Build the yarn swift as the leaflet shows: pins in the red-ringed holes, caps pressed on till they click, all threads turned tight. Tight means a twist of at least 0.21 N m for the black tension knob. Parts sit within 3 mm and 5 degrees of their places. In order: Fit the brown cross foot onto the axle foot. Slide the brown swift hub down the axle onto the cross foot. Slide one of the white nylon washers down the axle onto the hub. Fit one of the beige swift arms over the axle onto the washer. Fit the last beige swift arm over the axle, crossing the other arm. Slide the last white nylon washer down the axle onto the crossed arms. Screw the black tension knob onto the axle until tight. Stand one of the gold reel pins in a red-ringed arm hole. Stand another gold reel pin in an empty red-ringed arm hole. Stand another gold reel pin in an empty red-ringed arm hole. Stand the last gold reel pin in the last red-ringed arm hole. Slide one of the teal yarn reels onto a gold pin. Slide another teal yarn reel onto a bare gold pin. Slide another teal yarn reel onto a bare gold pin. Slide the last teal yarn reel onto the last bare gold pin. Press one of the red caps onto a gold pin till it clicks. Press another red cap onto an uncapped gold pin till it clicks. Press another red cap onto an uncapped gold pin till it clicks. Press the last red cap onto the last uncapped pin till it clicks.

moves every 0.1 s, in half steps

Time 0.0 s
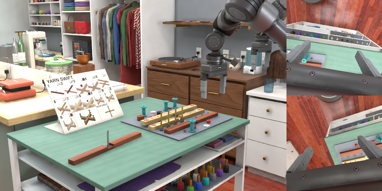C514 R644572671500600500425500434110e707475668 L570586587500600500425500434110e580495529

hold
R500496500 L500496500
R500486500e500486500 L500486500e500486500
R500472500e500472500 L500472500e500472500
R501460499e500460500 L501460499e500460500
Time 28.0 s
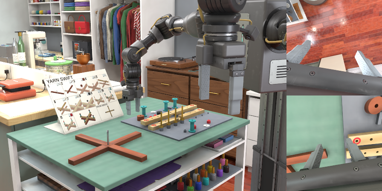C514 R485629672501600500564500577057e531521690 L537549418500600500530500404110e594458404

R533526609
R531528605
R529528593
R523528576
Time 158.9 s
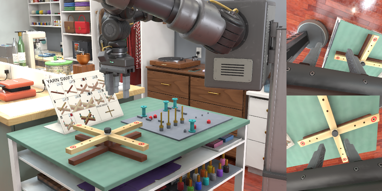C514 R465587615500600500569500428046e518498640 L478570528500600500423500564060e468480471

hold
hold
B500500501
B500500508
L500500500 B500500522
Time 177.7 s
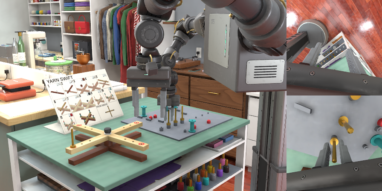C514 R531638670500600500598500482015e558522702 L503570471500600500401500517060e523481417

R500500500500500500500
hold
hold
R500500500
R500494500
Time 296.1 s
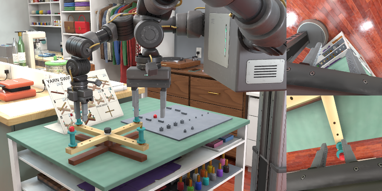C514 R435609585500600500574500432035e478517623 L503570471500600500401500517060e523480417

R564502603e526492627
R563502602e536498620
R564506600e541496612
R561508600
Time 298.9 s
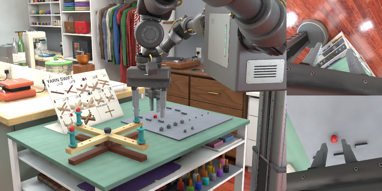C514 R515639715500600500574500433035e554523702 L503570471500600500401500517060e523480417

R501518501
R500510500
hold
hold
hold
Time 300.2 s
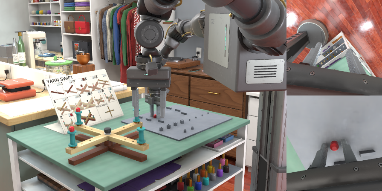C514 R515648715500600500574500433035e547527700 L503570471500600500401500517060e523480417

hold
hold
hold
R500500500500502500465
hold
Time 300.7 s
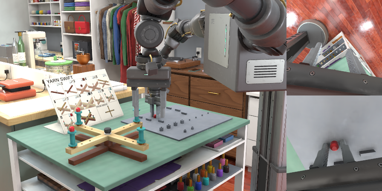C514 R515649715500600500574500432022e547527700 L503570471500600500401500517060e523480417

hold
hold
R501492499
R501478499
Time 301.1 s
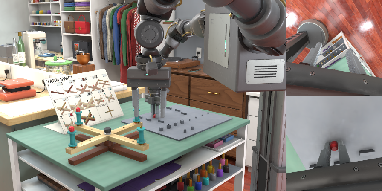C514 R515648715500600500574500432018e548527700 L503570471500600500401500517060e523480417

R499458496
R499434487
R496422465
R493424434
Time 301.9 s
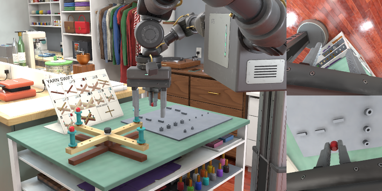C514 R511625692500600500574500433018e560519703 L503570471500600500401500517060e523480417

R483470384
R483472384
R483476381
R481478380
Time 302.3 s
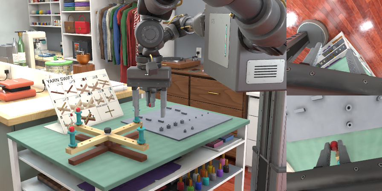C514 R507619665500600500574500433018e550520701 L503570471500600500401500517060e523480417

R483482381
R481482383500498500500
R483484381
R483484381e384508438
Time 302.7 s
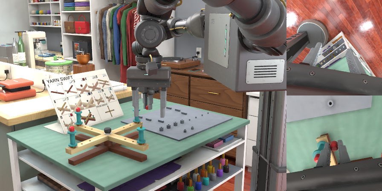C514 R503615641500600500575500433018e530523693 L503570471500600500401500517060e523480417

R484484380499500499500e375490421
R483484381e374474409
R483484381e379472397
R483486381e386466382
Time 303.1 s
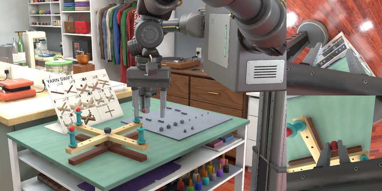C514 R500612617500600500575500433018e505520676 L503570471500600500401500517060e523480417

R484486380e398470376
R483488381
R484490383
R484492386500498500500
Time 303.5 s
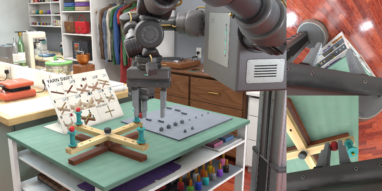C514 R497610596500600500575500433018e487516651 L503570471500600500401500517060e523480417

R485494398
R487498417
R491502441
R496504462e489498460
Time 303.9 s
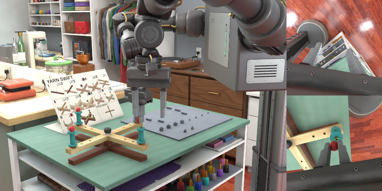C514 R494610578500600500575500434018e480516632 L503570470500600500401500517060e523480417

R497506477
hold
R500504497
R500502500
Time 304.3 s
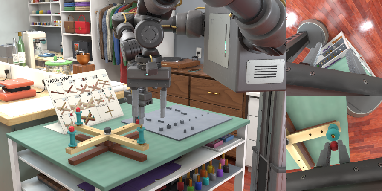C514 R494611576500600500575500434018e479516629 L503570471500600500401500517060e523480417

hold
hold
R507502507
R513504513
R516508515
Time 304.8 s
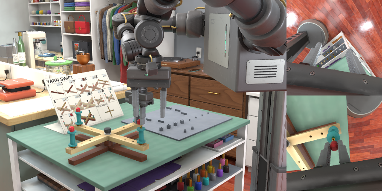C514 R495611577500600500575500434018e479517630 L503570471500600500401500517060e523480417

R511510514
R507514507
R503514503
R500512500
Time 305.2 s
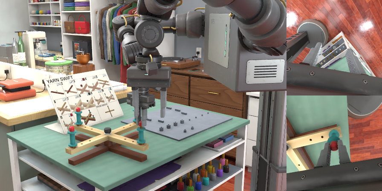C514 R496614579500600500575500434018e480519631 L503570471500600500401500517060e523480417

R500508500
R500506500
hold
hold
hold
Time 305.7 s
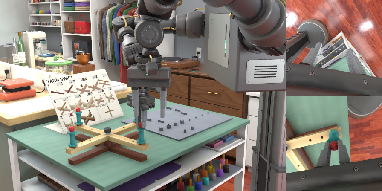C514 R496615579500600500575500434018e480521631 L503570471500600500401500517060e523480417

R500504500
R500508500
R500512500
R500514500
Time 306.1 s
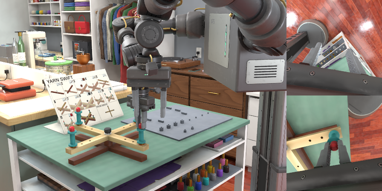C514 R496616579500600500575500434018e480522631 L503570471500600500401500517060e523480417

R501516501
R501520501
hold
R500516503
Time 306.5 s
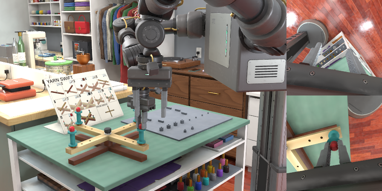C514 R496616578500600500575500434018e480522631 L503570471500600500401500517060e523480417

R500508503
R500500503
R500490503
R500482503500500500500
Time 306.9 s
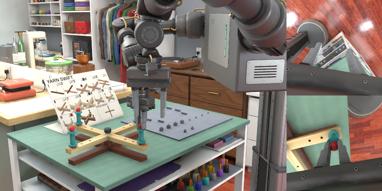C514 R496616579500600500575500434018e480522631 L503570471500600500401500517060e523480417

hold
hold
R500498500
hold
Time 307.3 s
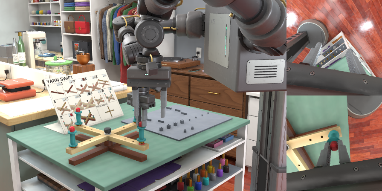C514 R496614579500600500575500434018e480520632 L503570471500600500401500517060e523480417

hold
R500502500
R500506500
R500510500
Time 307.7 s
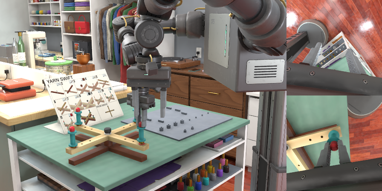C514 R496614579500600500575500434018e480521632 L503570471500600500401500517060e523480417

R500510500
hold
R500502500500500500516
hold
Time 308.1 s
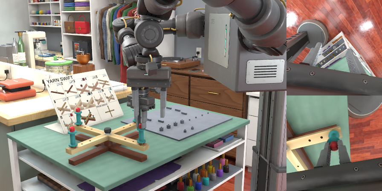C514 R496616579500600500575500434021e480522631 L503570471500600500401500517060e523480417

hold
hold
R500498500
R500488500
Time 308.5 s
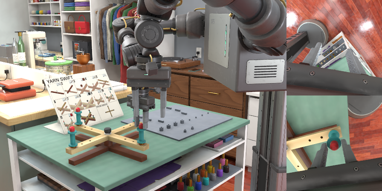C514 R496615579500600500575500434034e480522631 L503570471500600500401500517060e523480417

R500472503
R497446511e501436507 Le500500500
R490426524e509408520
R478424551e523412556
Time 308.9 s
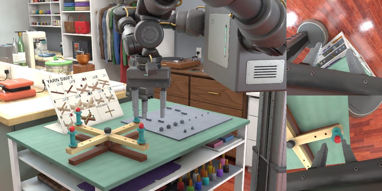C514 R495604582500600500575500434034e480510634 L503570471500600500401500517060e523480417

R468434575
R461450593
R461464596
R465476584
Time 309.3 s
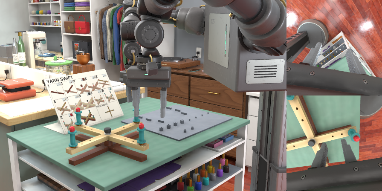C514 R487594600500600499575499434034e489501653 L503570471500600500401500517060e523480417

R472484562
R482494541
R487500527
R493504516
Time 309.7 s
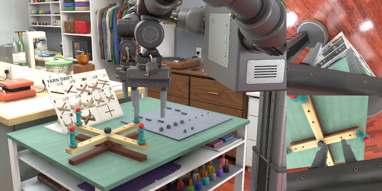C514 R484593608500600499575500434034e495501663 L503570471500600500401500517060e523480417

R497506508
R500504503
hold
hold
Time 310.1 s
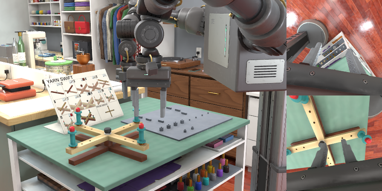C514 R483594609500600500575500434034e496501663 L503570471500600500401500517060e523480417

hold
hold
hold
hold
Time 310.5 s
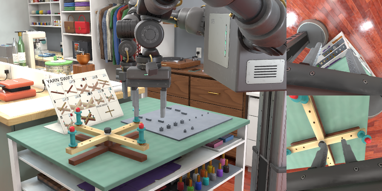C514 R483594609500600500575500434034e496501663 L503570471500600500401500517060e523480417

hold
hold
hold
hold
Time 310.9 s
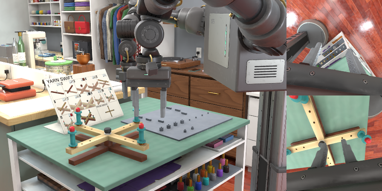C514 R484594609500600500575500434034e496501663 L503570471500600500401500517060e523480417

done
